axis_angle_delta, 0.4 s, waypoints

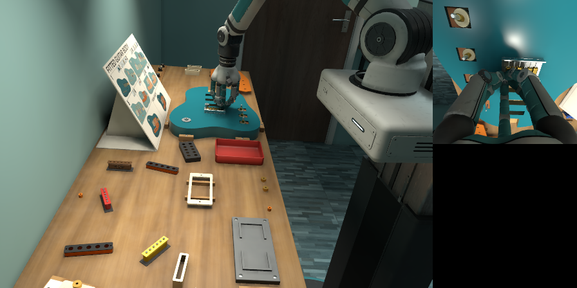R 343 -507 67, 0 0 -100, 56 -83 0, 11, tips 0 -13 147, 11 -6 146, 10 10 147, -9 11 147, -13 -5 146. Base. Camera 528 747 600, -12 -87 -49, -99 9 7

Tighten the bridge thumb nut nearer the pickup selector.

position: -0.1 -0.2 -0.1; rotation: 0.01 0.00 -1.00 48.9; gripper: 0.0; thumb: 0.0 0.5 -0.2; index: -0.5 0.4 -0.2; middle: -0.7 -0.2 -0.4; ring: 0.6 -0.7 -0.4; little: 0.6 0.2 -0.4
base: 0.0 0.0 0.0
